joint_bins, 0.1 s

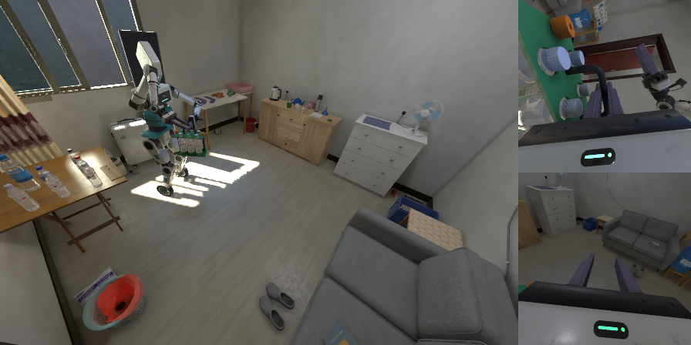R joints 150 -15 145 134 141 59 -138, 543 -350 1135, 93 0 -38, 0 -100 0, 50. L joints 54 29 -82 104 -52 6 19, 435 -159 999, 19 -98 -8, 2 -8 100, 13. Torso joints 383. Base. Camera 1305 -1554 1783, -8 77 -63, 98 18 8

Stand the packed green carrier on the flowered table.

128 128 128 128 129 128 128 100 127 117 128 118 135 134 118 1 129 128 128 128
